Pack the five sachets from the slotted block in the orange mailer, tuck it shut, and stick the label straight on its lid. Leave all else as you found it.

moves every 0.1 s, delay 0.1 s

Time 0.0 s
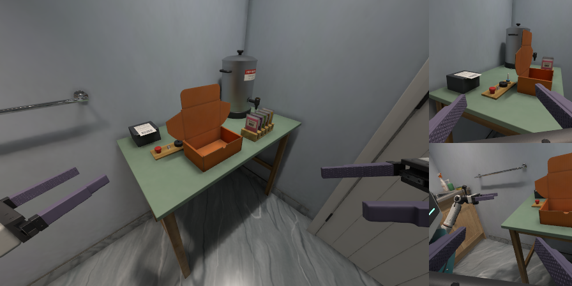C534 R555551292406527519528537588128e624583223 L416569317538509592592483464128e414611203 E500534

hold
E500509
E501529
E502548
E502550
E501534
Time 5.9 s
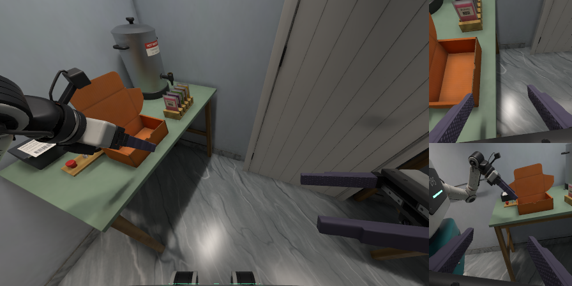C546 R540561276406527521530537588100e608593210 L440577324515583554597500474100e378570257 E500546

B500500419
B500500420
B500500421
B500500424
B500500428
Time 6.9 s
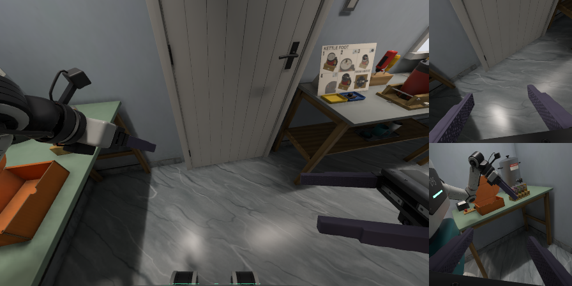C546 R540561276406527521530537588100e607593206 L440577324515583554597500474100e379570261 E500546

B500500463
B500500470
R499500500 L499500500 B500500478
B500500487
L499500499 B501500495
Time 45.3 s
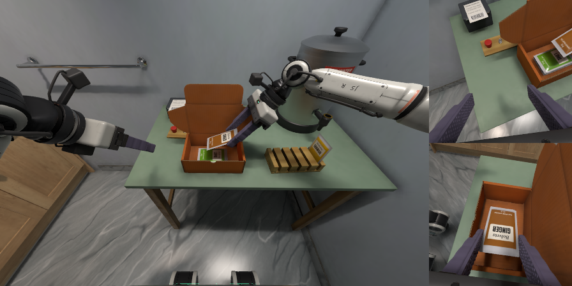C546 R510589343440580500501500600064e603534288 L440577323514583554597500474100e379569260 E500546

hold
hold
R497509500
R494517500
R491523500e494506504
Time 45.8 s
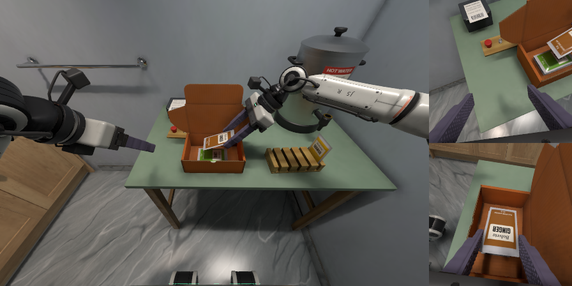C546 R508592343439579501501500600064e602537289 L440577323514583554597500474100e379569260 E500546

R490527500
R491529500
R493528500500500500518
R496522500
R499516500
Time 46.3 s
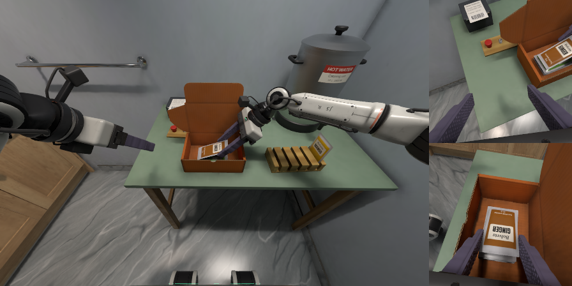C546 R503605343439579501501500600064e598541291 L440576323514583554597500474100e379569261 E500546

R500510500
R500503500
hold
hold
hold
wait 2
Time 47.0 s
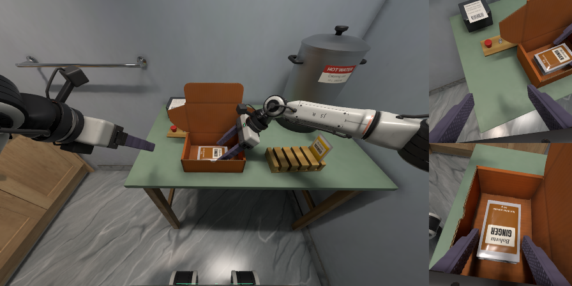C546 R503609343439579501501500600082e598543291 L440576323514583554597500474100e379569261 E500546

hold
R500499500
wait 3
R505493500
R511485500
R515478500
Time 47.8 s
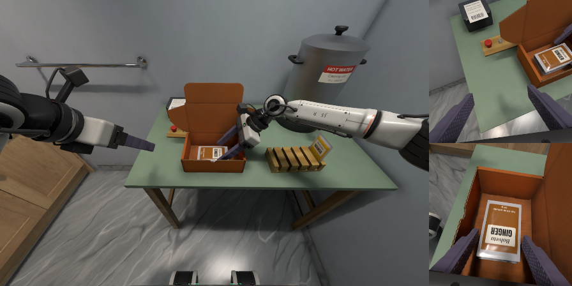C546 R505607343439579501501500600082e600542290 L440576323514583554597500474100e379569261 E500546

R518474499499500499500
R523471495499499496500
R530471492499499491519
R539475490499499485500
R547481488499499480500e507469493
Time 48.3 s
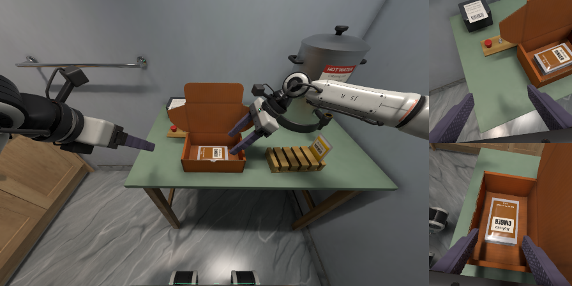C546 R518592340446584500501500600082e606531285 L440576323514583554597500474100e379569261 E500546

R555489489500499475500e504469494
R562495492500499472500e501473495
R566499497500499470500e498479497
R568499501500499470500e495480499
R568497503500499470500e493483501
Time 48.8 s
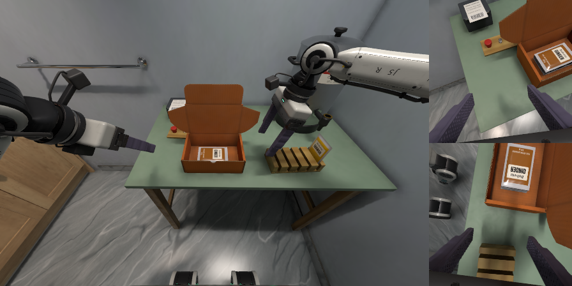C546 R547588336487599500500500600101e608521282 L440577323514583554597500474100e379569260 E500546

R567496504500499469500
R564495505500498471500
R558494506501498473500
R548495504501498477500
R536496503500498483500
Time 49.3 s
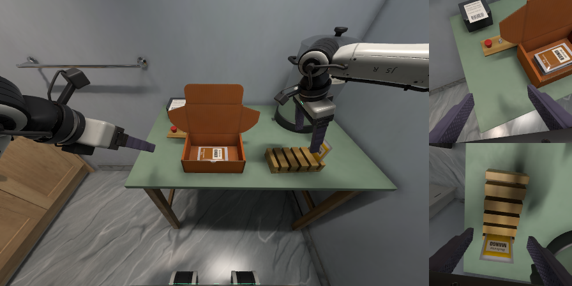C546 R584586339542591502497499600101e606514283 L440577323514583554597500474100e379569260 E500546

R521498502500499490500
hold
hold
hold
hold
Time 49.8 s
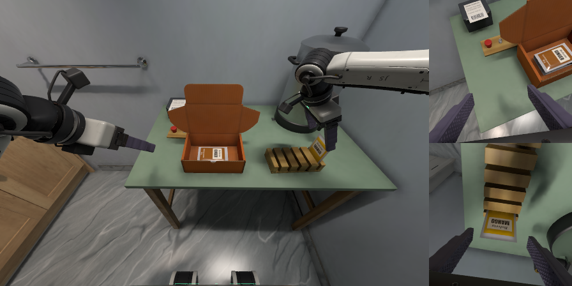C546 R591585339553585503495500600101e605514283 L440577323514583554597500474100e379569260 E500546

hold
R500501500
hold
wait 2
R506510500
R512519501
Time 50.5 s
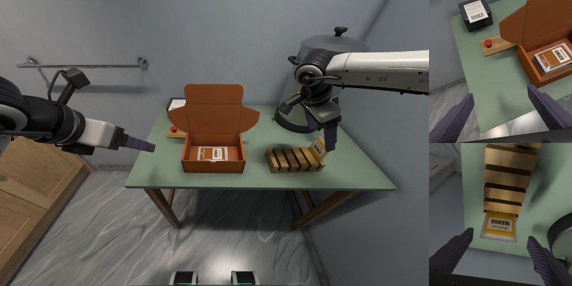C546 R592585340553585503495500600101e606515283 L440577323514583554597500474100e379569260 E500546

R514522501
R512520501
R509516500
R507510500500500500462
R504506500
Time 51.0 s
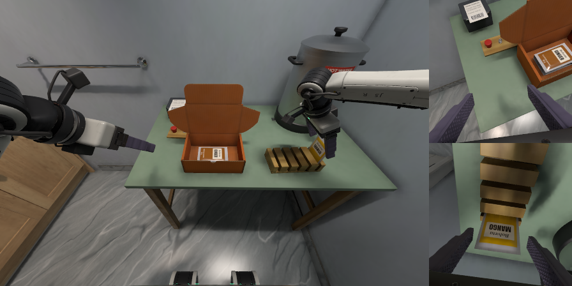C546 R598596340553585502495500600101e608519282 L440577323514583554597500474100e379569260 E500546

hold
hold
hold
hold
hold
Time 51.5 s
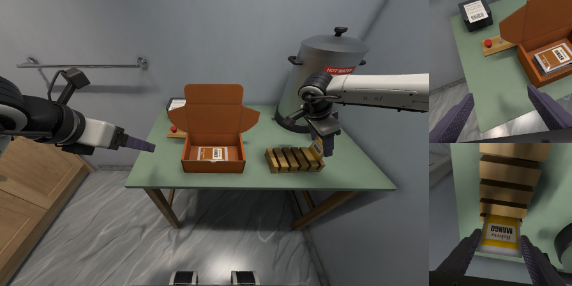C546 R599597340553585503495500600070e609520282 L440577323514583554597500474100e379569260 E500546

hold
hold
R500493500
R500485500e499490498
R498478500500500501500
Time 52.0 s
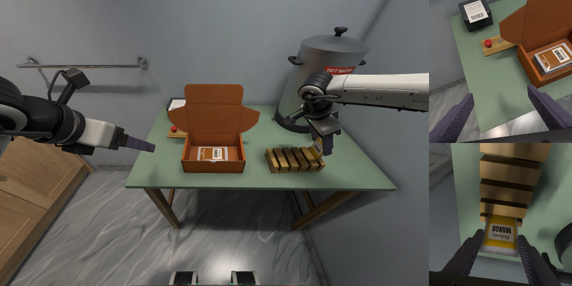C546 R599595340553585502495500600064e608517281 L440577323514583554597500474100e379569260 E500546

R495476500500500502500
R487476500499500505500
R476478501499501509500
R463483500499501515497
R452488500499501520500
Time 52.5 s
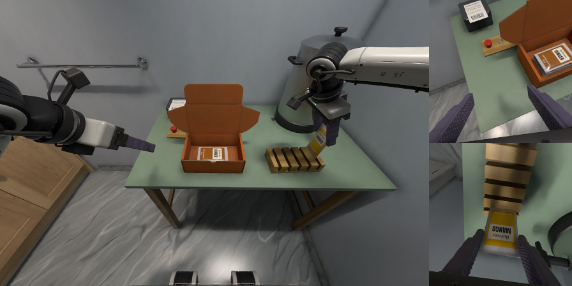C546 R590582340543590501496500600064e608513280 L440577323514583554597500474100e379569260 E500546

R444493501499501524500
R438496501499500526500
R436498501499500527500e499506503
R436500502499500527500e499509504
R436503502500500526500e500513504
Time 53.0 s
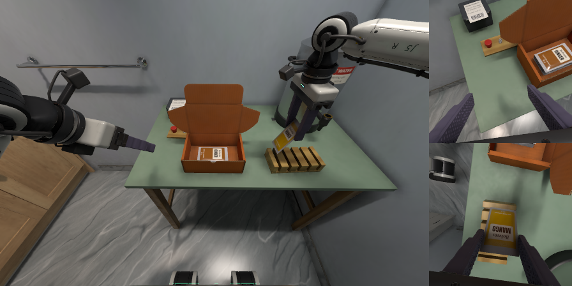C546 R558579340498600499496501600063e606516283 L440577323514583554597500474100e379569260 E500546

R437507502501501525500
R438511502500501524500
R440514503500501522500
R445516504500502520500
R451516503500502519500
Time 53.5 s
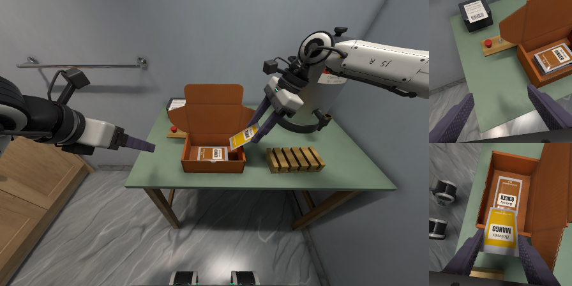C546 R524584341456590500498499600063e604527287 L440577323514583554597500474100e379569260 E500546

R461515503500502515500
R471513503500502511500
R484508502500502507500
hold
hold
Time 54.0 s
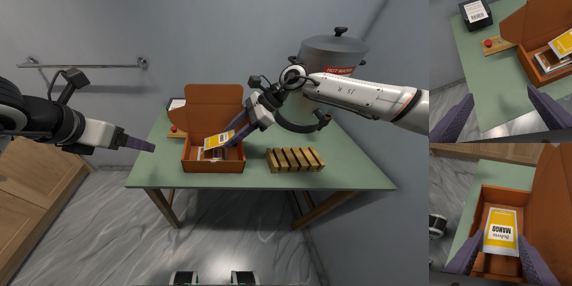C546 R509590343439579500501500600063e602535288 L440577323514583554597500474100e379569260 E500546

R497507500
R493515500e496502503
R491521500
R490523501
R491526500
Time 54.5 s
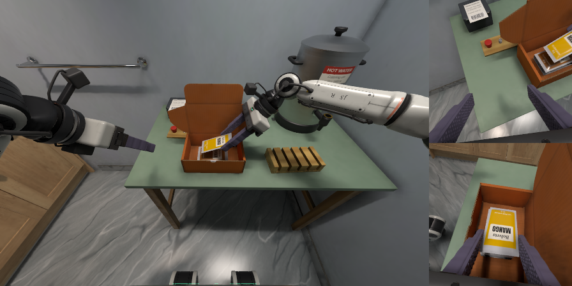C546 R506595343438579501501500600063e601536289 L440577323514583554597500474100e379569260 E500546

R493525500500500500519
R497520500
R499515500
R500508500
hold
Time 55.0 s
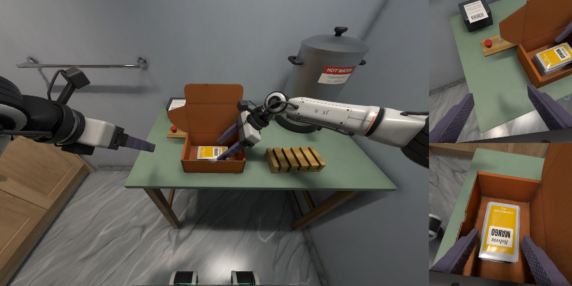C546 R503607343438579501501500600082e598542291 L440577323514583554597500474100e379569260 E500546

hold
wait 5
R500499500
hold
hold
hold
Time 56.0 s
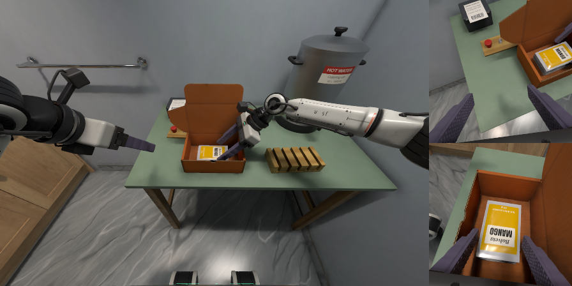C546 R503607343438579501501500600082e598542291 L440577323514583554597500474100e379569260 E500546

R505493500 L504497506498506500500e498492503
R510486500 L508494513496513500500e496483508
R515479500 L509491518494518501500e498477515
R519474498499500499500 L509488521492521502460e503473523
R521467494499499496500 L508484522489523504460e510467531
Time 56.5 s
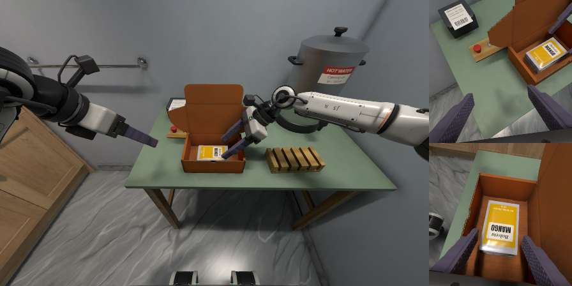C546 R508600343439579501502500600082e601540289 L443574329523587544589499454100e379563264 E500546

R523463491498499493500 L506482522487524506460e516459536
R525459490498498489500 L506481520486524507500e523457537
R526457491499498485460 L506479519486524507460e528452535
R528456499500499481460e496481499 L506478517487523508462e534450532
R529458509500499477460e475460508 L506477516488523508500e542450529
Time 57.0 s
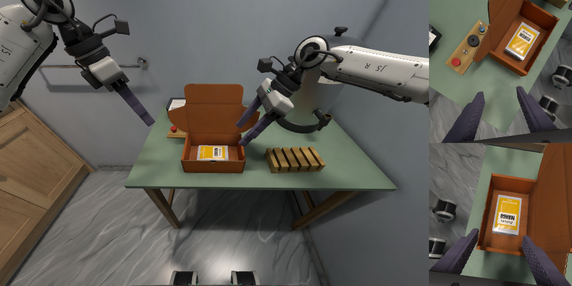C546 R522578338455589499500501600082e605525286 L447563340525597507560490420056e389540284 E500546

R526465524500500476460 L511480516489524508500e549450525
R521470534501500476476 L513484517491523508500e556449518
R514483538501501479500 L516490521496522508500e560459514
R506492538501501483500 L519497524501522508500e561474510
R498499531501500487500 L521508525506520508500
